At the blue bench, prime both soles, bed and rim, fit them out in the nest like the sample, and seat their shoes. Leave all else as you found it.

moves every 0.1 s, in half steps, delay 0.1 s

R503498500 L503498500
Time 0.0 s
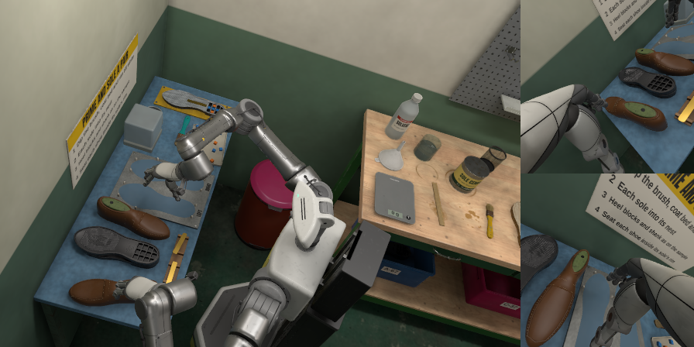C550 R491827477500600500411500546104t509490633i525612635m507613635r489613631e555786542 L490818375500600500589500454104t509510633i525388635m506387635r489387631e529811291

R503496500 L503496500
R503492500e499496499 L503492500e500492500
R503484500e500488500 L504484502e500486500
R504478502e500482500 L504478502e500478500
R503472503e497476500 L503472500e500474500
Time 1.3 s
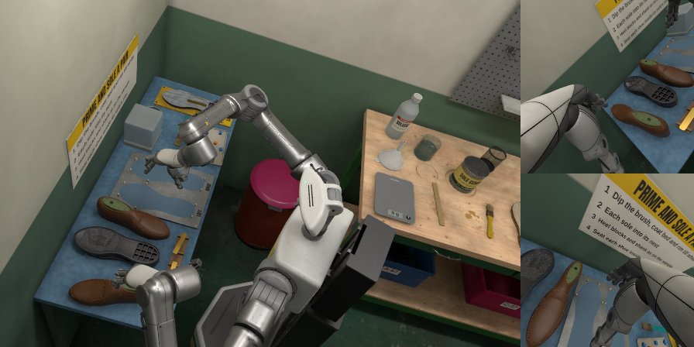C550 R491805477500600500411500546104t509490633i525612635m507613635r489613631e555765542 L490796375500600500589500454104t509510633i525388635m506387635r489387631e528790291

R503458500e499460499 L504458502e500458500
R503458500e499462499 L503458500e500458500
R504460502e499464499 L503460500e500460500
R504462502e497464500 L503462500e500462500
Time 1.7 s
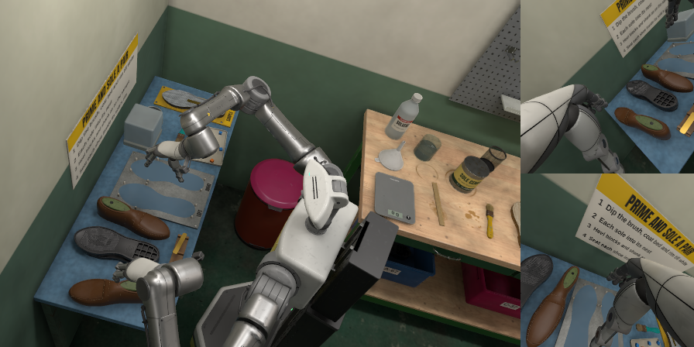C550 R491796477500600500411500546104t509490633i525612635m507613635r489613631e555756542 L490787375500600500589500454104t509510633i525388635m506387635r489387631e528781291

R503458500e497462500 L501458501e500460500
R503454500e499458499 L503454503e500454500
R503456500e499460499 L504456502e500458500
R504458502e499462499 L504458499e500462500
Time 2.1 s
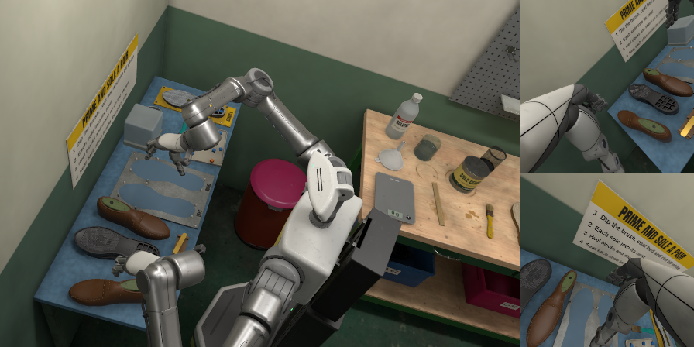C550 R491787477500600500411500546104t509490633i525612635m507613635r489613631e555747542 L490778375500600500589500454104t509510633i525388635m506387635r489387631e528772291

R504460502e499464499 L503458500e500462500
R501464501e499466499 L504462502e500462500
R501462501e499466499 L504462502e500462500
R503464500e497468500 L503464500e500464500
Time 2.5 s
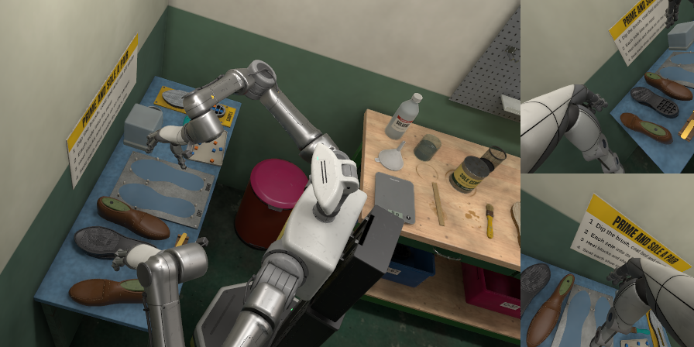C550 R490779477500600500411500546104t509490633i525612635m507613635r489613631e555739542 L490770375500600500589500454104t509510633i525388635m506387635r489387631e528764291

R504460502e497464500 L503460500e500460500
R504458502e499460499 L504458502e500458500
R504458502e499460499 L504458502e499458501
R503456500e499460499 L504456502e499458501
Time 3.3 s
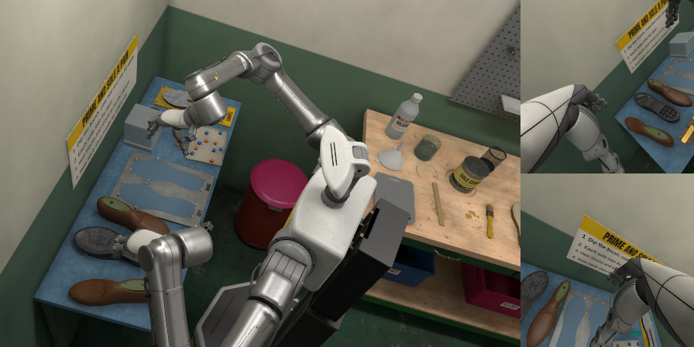C550 R491763477500600500411500546104t509490633i525612635m507613635r489613631e555722542 L490754375500600500589500454104t509510633i525388635m506387635r489387631e528747291

R504456502e499458499 L503456503e500456500
R503454500e499460499 L504456502e500456500
R503456500e499462499 L504456502e500458500
R504460502e499464499 L503460500e500462500
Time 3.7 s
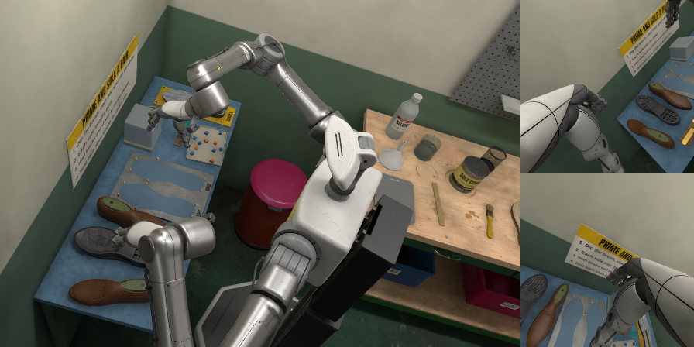C550 R491754477500600500411500546104t509490633i525612635m507613635r489613631e555712542 L490745375500600500589500454104t509510633i525388635m506387635r489387631e528737291

R504464502e497466500 L503464500e500464500
R503460500e497462500 L504460502e500460500
R503454500e499458499 L504454502e500454500
R504458502e499460499 L504456502e500458500
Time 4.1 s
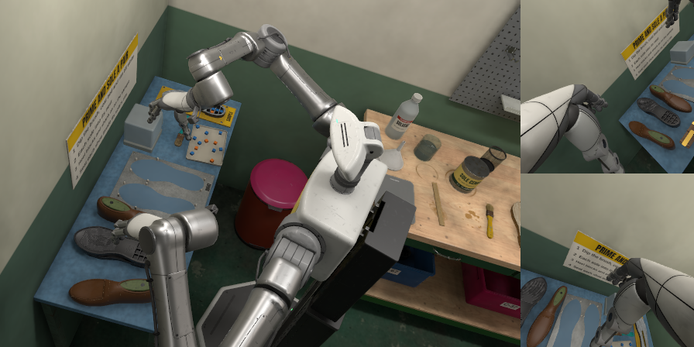C550 R490745477500600500411500546104t509490633i525612635m507613635r489613631e555704542 L490736375500600500589500454104t509510633i525388635m506387635r489387631e528729291

R504460502e499462499 L504458502e500460500
R504460502e499464499 L504460502e500462500
R504460502e499466499 L503462500e500462500
R504462502e497466500 L503462500e500462500
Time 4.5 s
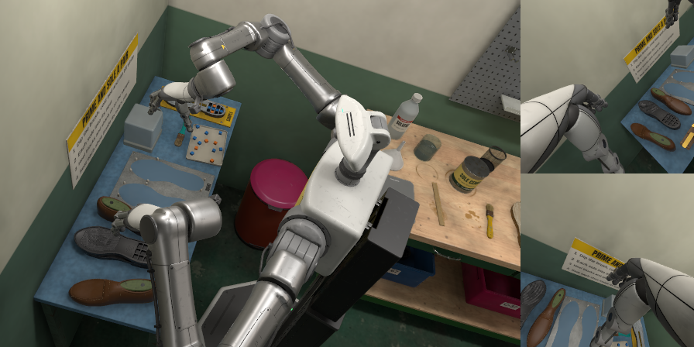C550 R491737477500600500411500546104t509490633i525612635m507613635r489613631e555695542 L490728375500600500589500454104t509510633i525388635m506387635r489387631e528721291

R503464500e497464500 L504462502e500462500
R503466500e497466500 L504466502e500464500
R504472502e497472500 L504472502e501470499
R504478502e497480500 L504478502e500478500
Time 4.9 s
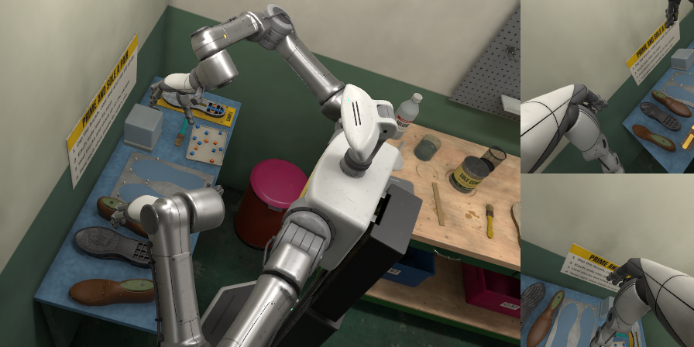C550 R491729477500600500411500546104t509490633i525612635m507613635r489613631e555688542 L490720375500600500589500454104t509510633i525388635m506387635r489387631e529713291

R504486502e499488499 L504484502e499484499
R503492500 L503490500
hold
hold
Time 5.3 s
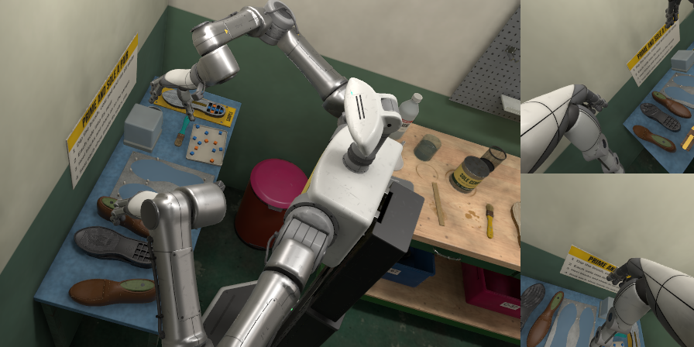C550 R490727477500600500411500546104t509490633i525612635m507613635r489613631e555686542 L490718375500600500589500454104t509510633i525388635m506387635r489387631e529712291

R504496502
hold
hold
R531514507
R565536513
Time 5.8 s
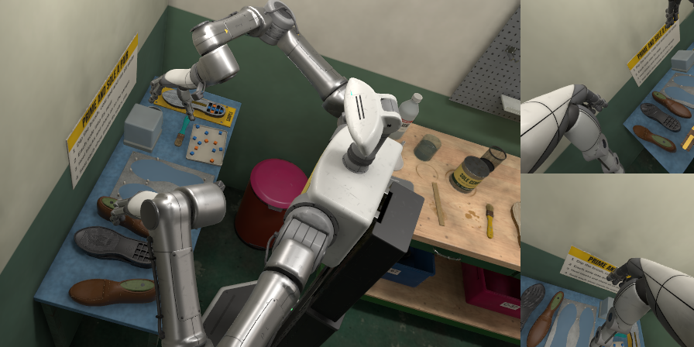C550 R495730478500600500411500546104t509490633i525612635m507613635r489613631e556687543 L490718375500600500589500454104t509510633i525388635m506387635r489387631e529711291

R586550518
R591552521
R591552521
R591554519
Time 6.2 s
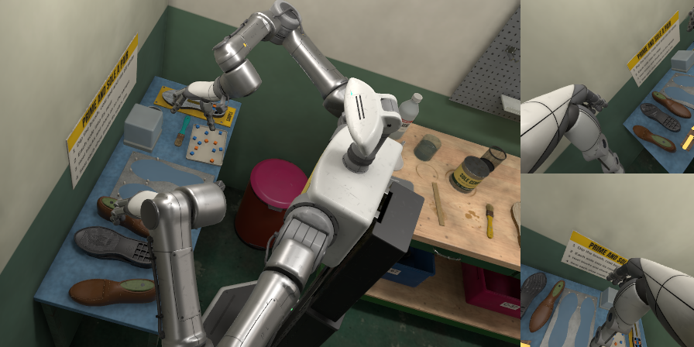C550 R511740482499600500411499546104t509490633i525612635m507613635r489613631e563691552 L490718375500600500589500454104t509510633i525388635m506387635r489387631e529711291

R590554517
R587554517e532500525
R589554518e532498525
R591552519e528514524
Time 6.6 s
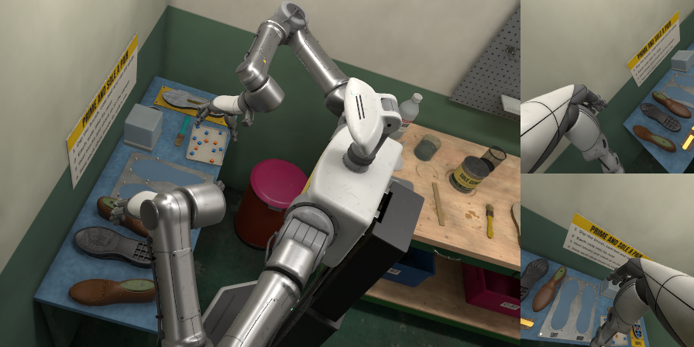C550 R530752485499600500411499546104t509490633i525612635m507613635r489613631e570693558 L490718375500600500589500454104t509510633i525388635m506387635r489387631e529712291

R566538515
R528514507
hold
hold
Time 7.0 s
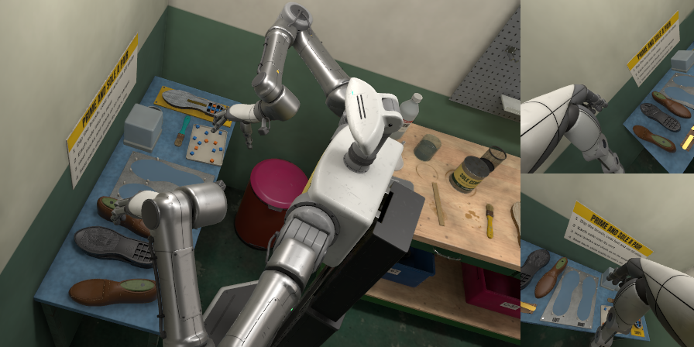C550 R538757487500600500411500546104t509490633i525612635m507613635r489613631e572696560 L490718375500600500589500454104t509510633i525388635m506387635r489387631e529712291

hold
hold
R506498503
R508498503
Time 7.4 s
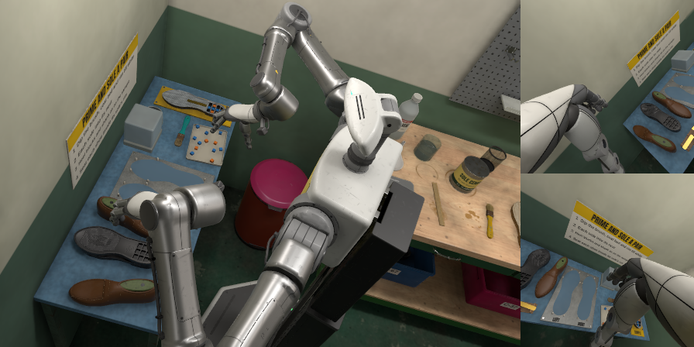C550 R538757487500600500411500546104t509490633i525612635m507613635r489613631e572696560 L490718375500600500589500454104t509510633i525388635m506387635r489387631e529711291

hold
hold
hold
B502498503
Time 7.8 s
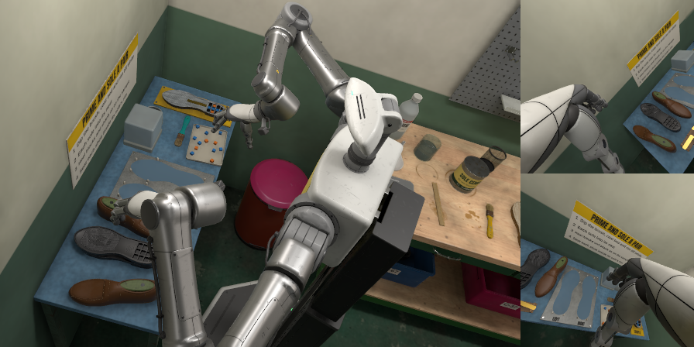C550 R538757487500600500411500546104t509490633i525612635m507613635r489613631e572695560 L490718375500600500589500454104t509510633i525388635m506387635r489387631e529712291

B509490512
B519480524
B529471535
B536464543
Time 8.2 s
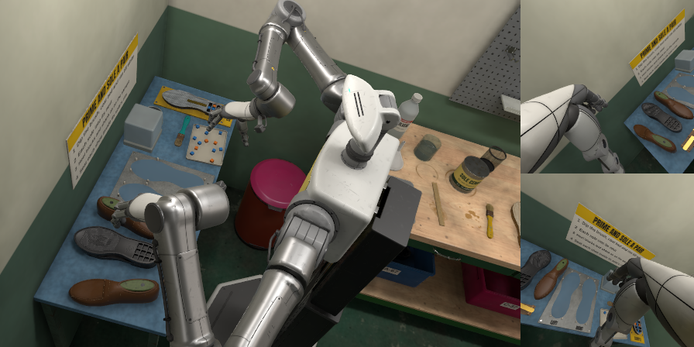C550 R531757491500600501408500540104t509490633i525612635m507613635r489613631e561696568 L491718375500600501592500460104t509510633i525388635m506387635r489387631e534710296

B541459548
B542458550
B541461549
B536465544
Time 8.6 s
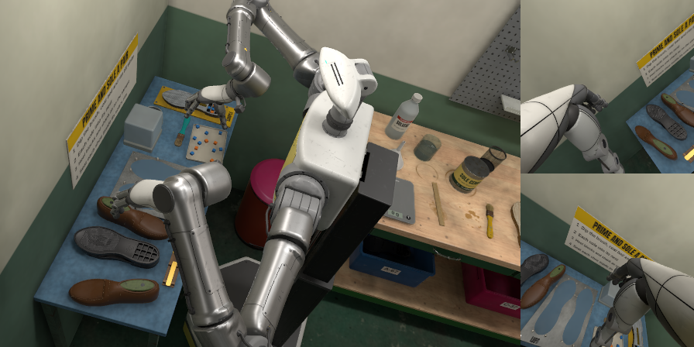C550 R512757503500600500403500526104t509490633i525612635m507613635r489613631e530696581 L489718383500600500597500474104t509510633i525388635m506387635r489387631e545712308

B529471535
B520480524
B510490512
hold
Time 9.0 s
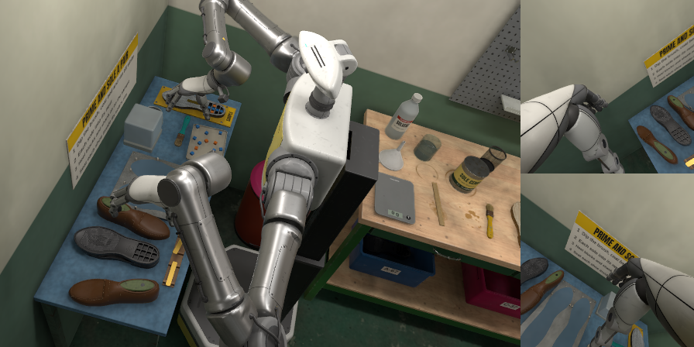C550 R502757507500600500402500518104t509490633i525612635m507613635r489613631e513695585 L488718385500600500598500482104t509510633i525388635m506387635r489387631e550712315

hold
R504496496
hold
hold
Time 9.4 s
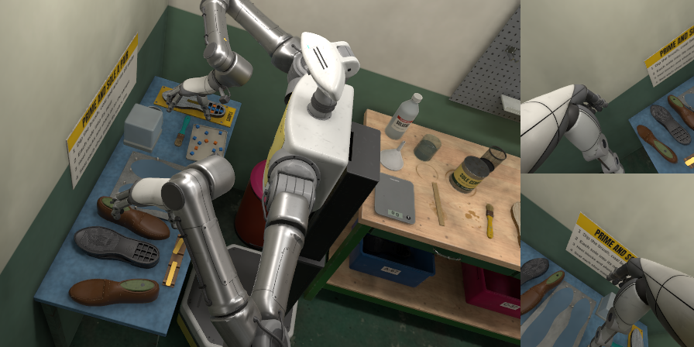C550 R503757505500600500402500518104t509490633i525612635m507613635r489613631e514695585 L489718384500600500598500481104t509510633i525388635m506387635r489387631e550712315

L500498508
hold
hold
hold
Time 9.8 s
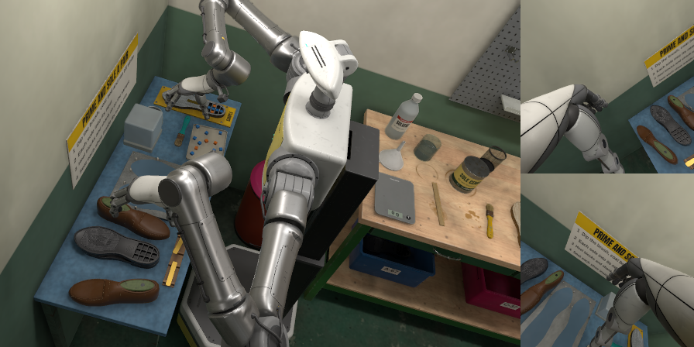C550 R502757506500600500402500518104t509490633i525612635m507613635r489613631e514695586 L488718385500600500598500481104t509510633i525388635m506387635r489387631e550712315

hold
R504500502499500499500
R511506500495502494500
R523512492485506487500
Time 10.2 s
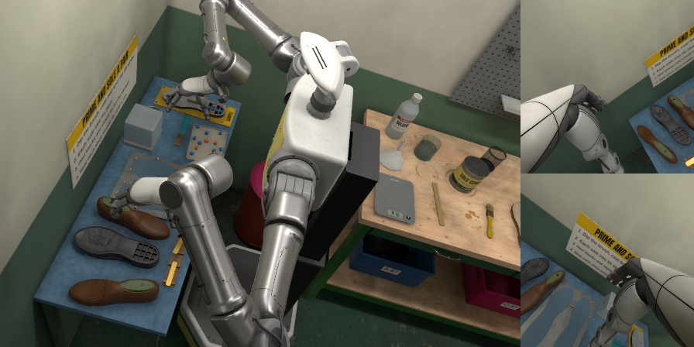C550 R504758505503600497402504519104t509490633i525612635m507613635r489613631e514696586 L488718384500600500598500481104t509510633i525388635m506387635r489387631e550711315

R537518484477512478500
R552522476468516469500e512536519
R565520467460522461500e518542525
R575512457454530450500e520556528
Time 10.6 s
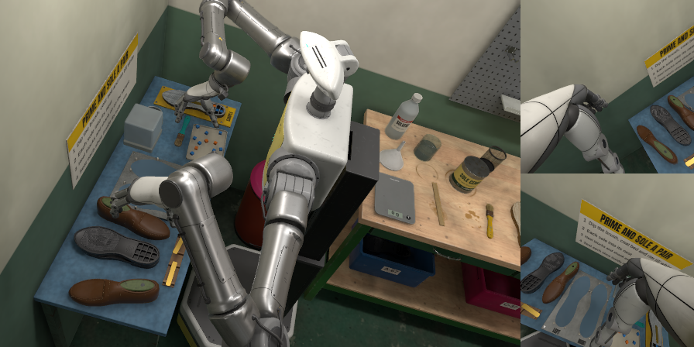C550 R516762497526592470410534528104t509490633i525612635m507613635r489613631e516704590 L489718384500600500598500481104t509510633i525388635m506387635r489387631e550712315

R581498452447538440500e530566535
R582480445443546430500e535572541
R577458442440556419500e543576540
R561434443438566407500e554580540
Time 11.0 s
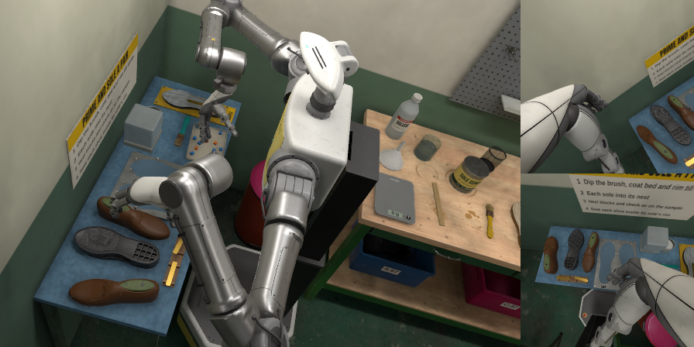C550 R532756484544556430447579530104t509490633i525612635m507613635r489613631e522718597 L488718384500600500598500481104t509510633i525388635m506387635r489387631e550712315

R537412449438572396500e565584543
R504396463439578385500
R464390485440582375500
R422390510439580374500
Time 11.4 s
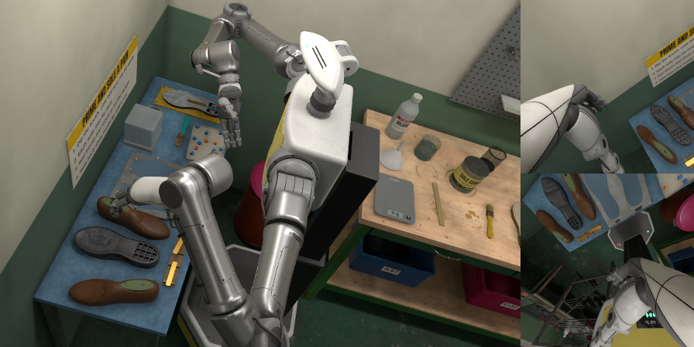C550 R529729475501484401546588486104t509490633i525612635m506613635r489613631e537734605 L489718384500600500598500481104t509510633i525388635m506387635r489387631e550712315

R378400543436580379500
R343424581433582385500
R326464622433582385500e612566523
R327512657434582383500e617554519
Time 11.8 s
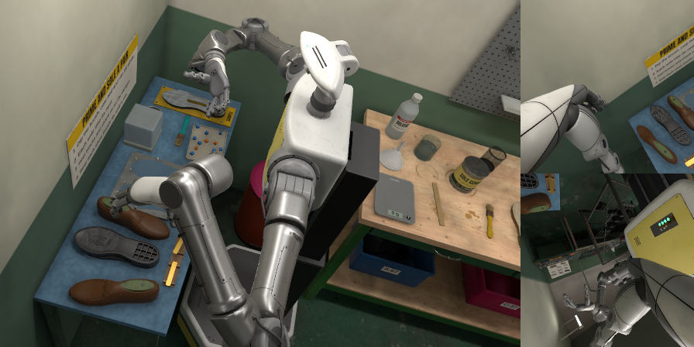C550 R491716496427478436564509424104t509490633i525612635m506613635r489613631e559747612 L488718384500600500598500481104t509510633i525388635m506387635r489387631e550712315

R343560686436584385500e616546512
R370604704439584388500
R410640711443582392500
R454664708445580398500e605520501
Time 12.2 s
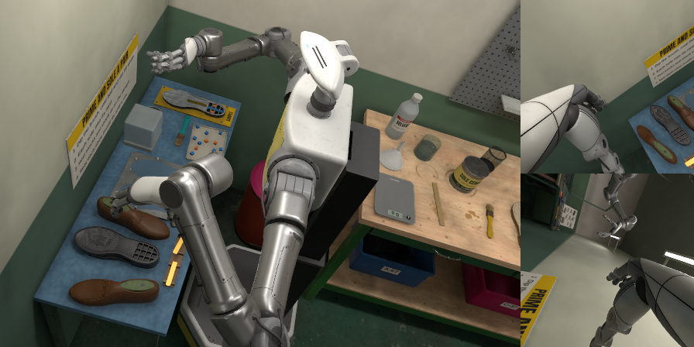C550 R466738536406528482501449414104t509490633i525612635m506613635r489613631e583753615 L489718384500600500598500481104t509510633i525388635m506387635r489387631e550712315

R496676698451576404500e599512498
R535676681459572410500e589504496
R567668659466568417500e581496496
R590652637470562424500e571492494
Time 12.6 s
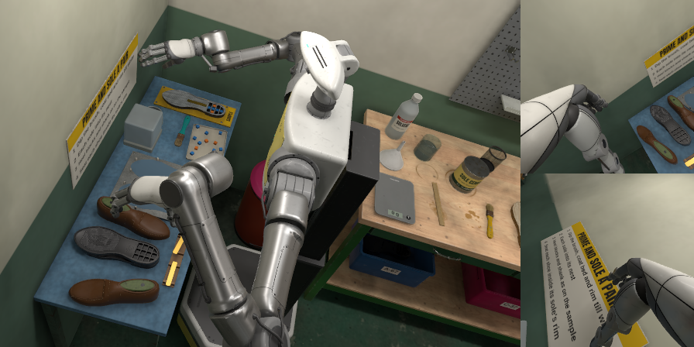C550 R476782580448585505421455458104t509490633i525612635m506613635r489613631e603752615 L489718385500600500598500481104t509510633i525388635m506387635r489387631e550712315

R605632612475554430500e562488494
R610610588479546437500e553486495
R607590567482540446500e544482497
R597570548485534454500e535484497
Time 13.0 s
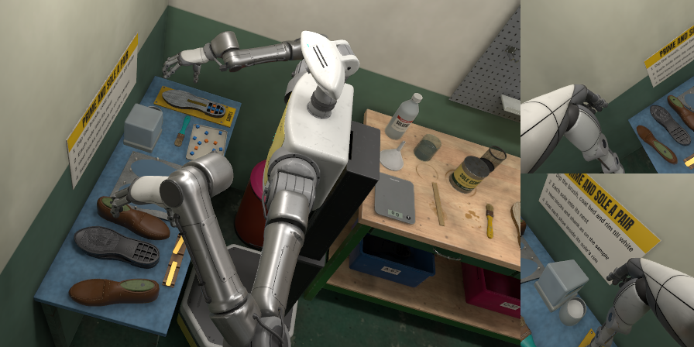C550 R500805597490600499401490492104t509490633i525612635m506613635r489613631e616749614 L489718385500600500598500481104t509510633i525388635m506387635r489387631e550712315

R582550535489526461500e526486498
R563534523492518471500e518488499
R543520514496512481500e511490500
R522508506499506490500e503496500
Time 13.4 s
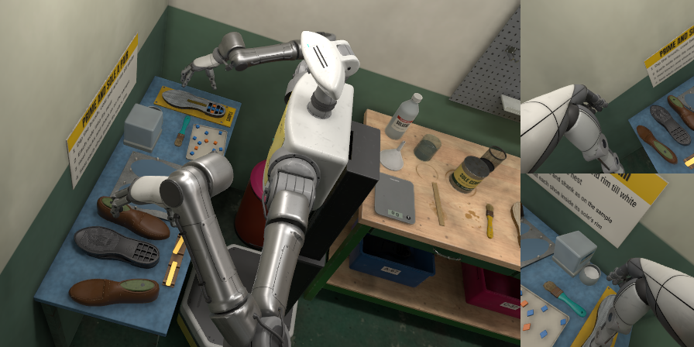C550 R512812601507600493400507505104t509490633i525612635m506613635r489613631e621746613 L489718385500600500598500481104t509510633i525388635m506387635r489387631e550711315

R508502500499502496500
hold
hold
hold
hold
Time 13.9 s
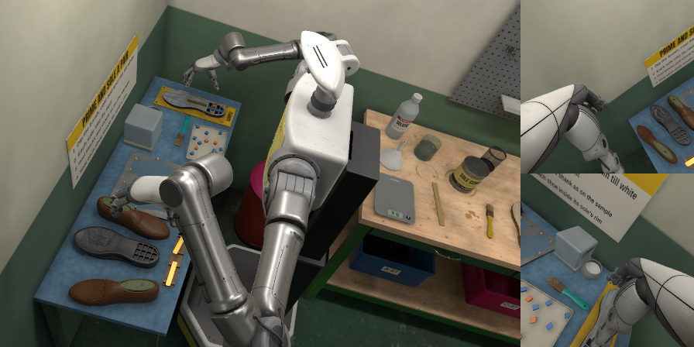C550 R513812601509599493401509505104t509490633i525612635m506613635r489613631e621746613 L489718385500600500598500481104t509510633i525388635m506387635r489387631e550711315

hold
R500498497
hold
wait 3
L503500506504498499500
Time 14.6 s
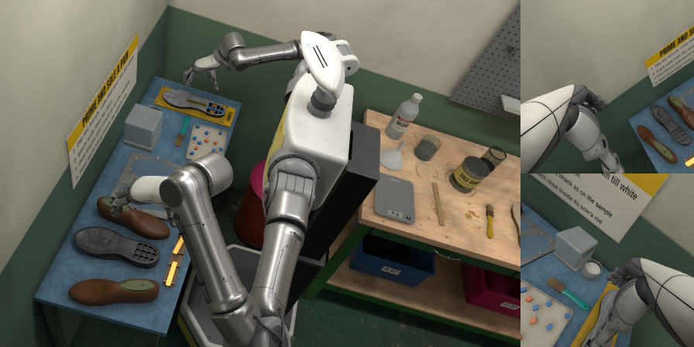C550 R513812601509599493401509505104t509490633i525612635m506613635r489613631e620746613 L489718385500600500598500482104t509510633i525388635m506387635r489387631e550711315

L505504517510498496500
L506510530517496492500
L507514543527492488500
L508514553536488483500e503494500
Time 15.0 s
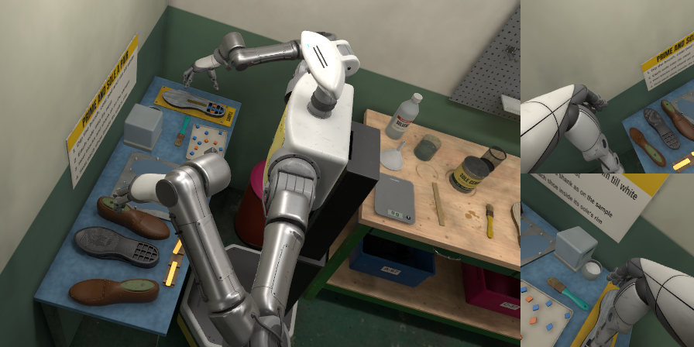C550 R513812601509599493401509505104t509490633i525612635m506613635r489613631e620746613 L490720393507598516599495486104t509510633i525388635m506387635r489387631e549711315

L512516563543482476500e503492500
L516514573551478469500e503492500
L516510578558472462500e504496499
L516504581564464454500e503498500
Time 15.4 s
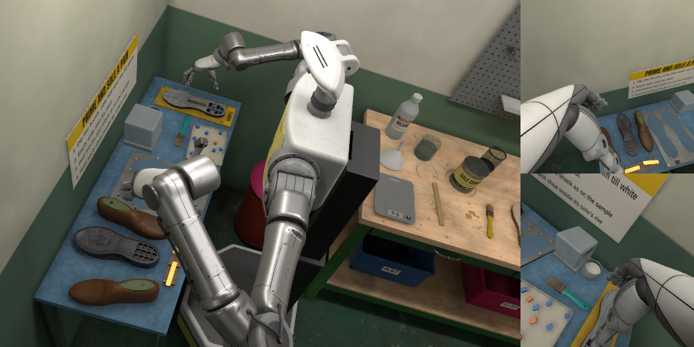C550 R513812601509599493401509505104t509490633i525612635m506613635r489613631e620746613 L493722411524580554596473498104t509510633i525388635m506387635r489387631e550709315

L513496581567456443500e501496499
L505490575570450432500e501496499
L492488565572442422500e503498500
L478486553572436410500e501498501
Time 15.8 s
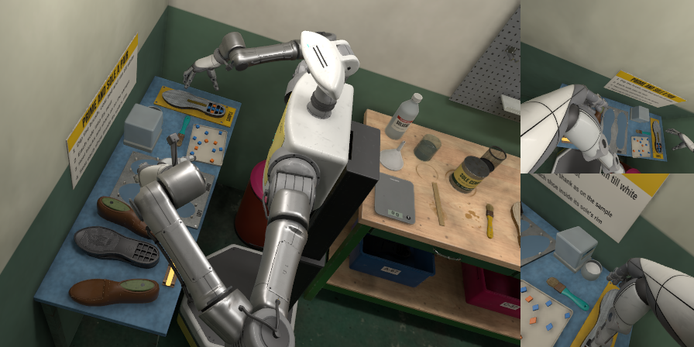C550 R513812601509599493401509505104t509490633i525612635m506613635r489613631e620746613 L493718429523527594566425505104t509510633i525388635m506387635r489387631e550707315

L462490538573430402500e503498500
L441486522576424396500e503506497
L419482502586420392500e501522499
L396488477594416387500
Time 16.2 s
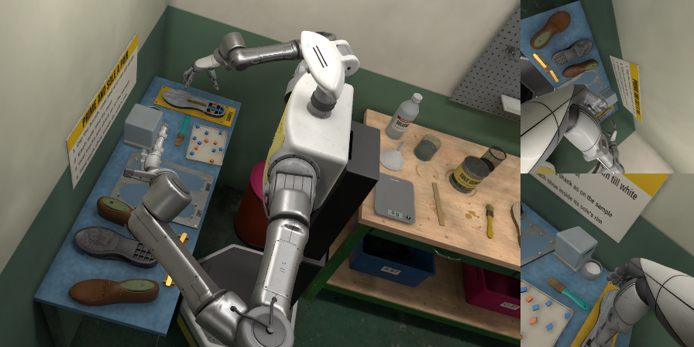C550 R513812601509599493401509505104t509490633i525612635m506613635r489613631e620746613 L479713433475476594507403477104t509510633i525388635m506387635r489387631e550708315

L379512449599414380500
L375552428599414374500
L389602420595416370500
L418648424585418371500
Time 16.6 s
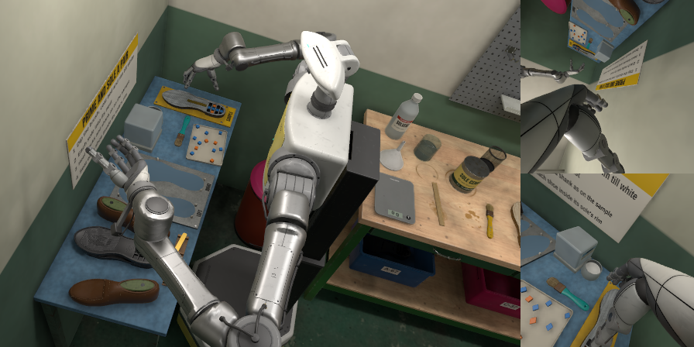C550 R512812601509599493401509505104t509490633i525612635m506613635r489613631e620746613 L447729415404497527475471407104t509510633i525388635m506387635r489387631e548720315

L453680435575420375500
L490694449563424380500e480550511
L527696464552428386500e478544512
L557686479539434392500e478540512
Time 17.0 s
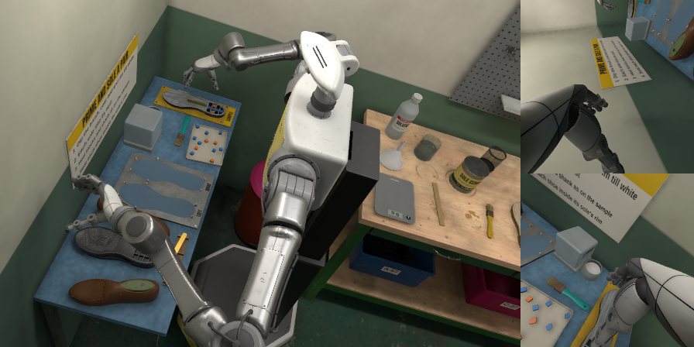C550 R513812601509599493401509505104t509490633i525612635m506613635r489613631e620746613 L447774404431572492528516405104t509510633i525388635m506387635r489387631e544731317

L577666491527442403500e480534511
L586640499518450414500e478528512
L588612500511456427500e481526512
L582586503505464441500e483520511
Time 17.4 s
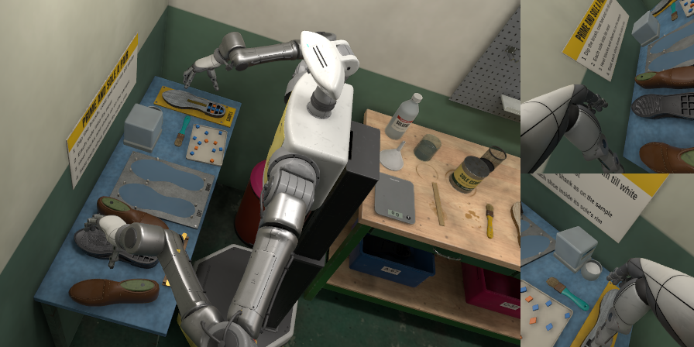C550 R513812601509599493401509505104t509490633i525612635m506613635r489613631e620746613 L468804404489599489565498424104t509510633i525388635m506387635r489387631e541738320

L569562504501474455500e484514509
L554542502498482466500e487510507
L534522501499488479500e491508505
L516508502e494502503
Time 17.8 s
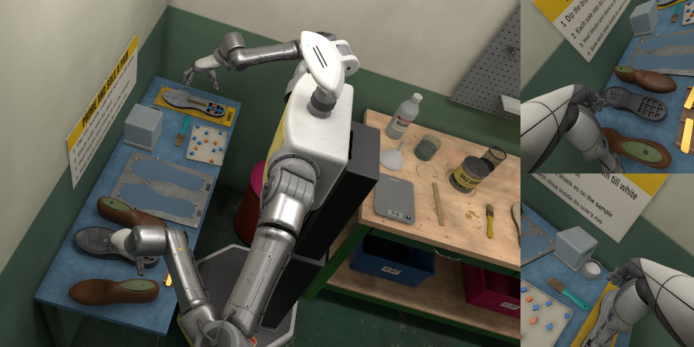C550 R513812601509599493401509505104t509490633i525612635m506613635r489613631e620746613 L478812404512599488572483433104t509510633i525388635m506387635r489387631e539741321

L506500500500500497500e496500501
Le497498500
hold
hold
